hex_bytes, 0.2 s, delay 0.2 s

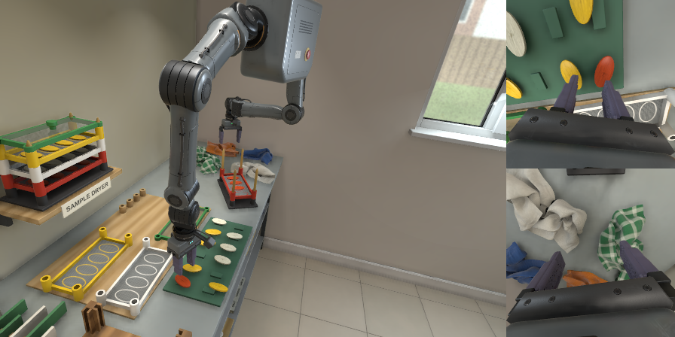R -72 564 1534, 0 100 0, -90 0 -45, 94. L -144 689 692, 0 100 1, -57 1 -82, 42. Base. Camera 1546, 5 43 90, 99 -11 0

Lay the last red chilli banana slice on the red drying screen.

80080080080080080000082682281A8008008008D1800800800
